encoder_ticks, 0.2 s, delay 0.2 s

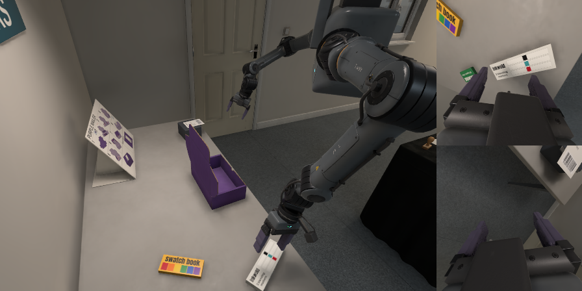R joints 58 57 -88 109 -55 -38 41, 458 -273 142, 34 -1 -94, 94 -3 34, 94. L joints 55 103 -132 121 4 -35 25, 132 535 98, 24 25 -94, -75 -57 -34, 84. Torso joints 550. Base. Camera 158 1007 760, 25 -80 -55, -95 -31 2
2708,2692,1052,3285,1421,1612,2512,94,2669,3225,545,3425,2093,1652,2336,84,550,0,0,2048

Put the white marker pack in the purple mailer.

2708,2692,1052,3285,1422,1612,2512,94,2565,3185,643,3429,2062,1583,2146,84,550,0,0,2048
